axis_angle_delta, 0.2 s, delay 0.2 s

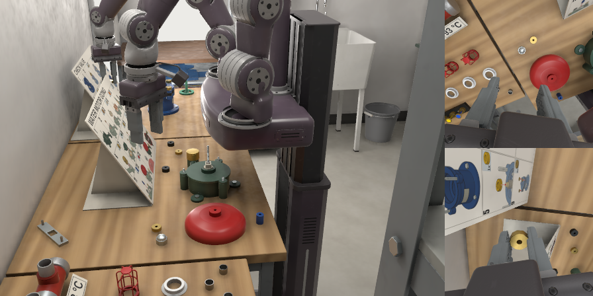R 454 -385 1085, 1 0 -100, -95 -30 -1, 25. L 291 277 1160, 1 -1 -100, -62 -78 0, 54. Base. Camera 228 1181 1545, -10 -90 -43, -99 11 -1

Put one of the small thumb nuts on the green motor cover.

right position: 0.3 -0.1 -0.1; rotation: 0.49 0.84 -0.21 0.1; gripper: 0.0
left position: 0.2 -0.1 0.0
base: -2.1 0.2 0.0
